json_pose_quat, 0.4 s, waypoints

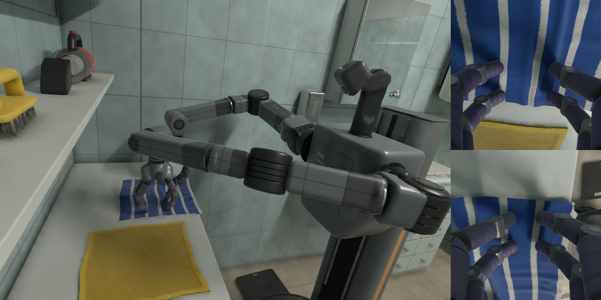R 529 -478 885, 0 0 -100, -100 0 0, 25, tips 22 -21 176, 22 23 176, -22 22 176, -22 -21 176. L 620 -278 885, 0 0 -100, -100 -9 0, 59, tips 22 39 176, 22 -39 176, -22 -39 176, -22 40 176. Camera 690 588 1445, -32 -88 -35, -95 30 11
{"right": {"position": [0.529, -0.478, 0.885], "rotation": [0.000, 0.707, -0.708, 0.000], "gripper": 0.025, "thumb": [0.022, -0.021, 0.176], "index": [0.022, 0.023, 0.176], "middle": [-0.022, 0.022, 0.176], "ring": [-0.022, -0.021, 0.176]}, "left": {"position": [0.620, -0.278, 0.885], "rotation": [0.001, 0.740, -0.673, 0.002], "gripper": 0.059, "thumb": [0.022, 0.039, 0.176], "index": [0.022, -0.039, 0.176], "middle": [-0.022, -0.039, 0.176], "ring": [-0.022, 0.040, 0.176]}}

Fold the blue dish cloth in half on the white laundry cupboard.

{"right": {"position": [0.535, -0.478, 0.897], "rotation": [-0.004, 0.707, -0.708, 0.001], "gripper": 0.015, "thumb": [0.022, -0.016, 0.176], "index": [0.022, 0.018, 0.176], "middle": [-0.022, 0.017, 0.176], "ring": [-0.022, -0.016, 0.176]}, "left": {"position": [0.620, -0.279, 0.896], "gripper": 0.037, "thumb": [0.022, 0.027, 0.176], "index": [0.022, -0.027, 0.176], "middle": [-0.022, -0.027, 0.176], "ring": [-0.022, 0.027, 0.176]}}
